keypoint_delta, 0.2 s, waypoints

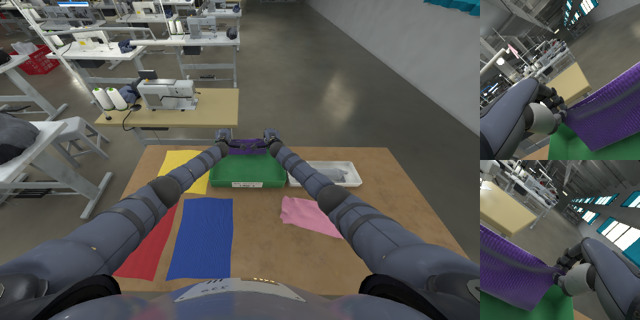R 146 643 646, -1 88 48, -1 -48 88, 1, tips 16 43 122, 20 59 125, 4 58 125, -12 53 122, -27 55 109. L -71 644 646, -1 88 48, 1 48 -88, 0, tips 16 -47 121, 22 -59 125, 4 -56 124, -12 -54 121, -27 -55 109. Base. Head 0 52. Camera 786, 0 79 61, 100 0 0

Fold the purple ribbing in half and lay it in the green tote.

R500504496500498502500503494t501512495i500490497m500495498r500500500 L499503496500500500500501500t500490495i499511496m500501500r500500500l500499500 B500500500
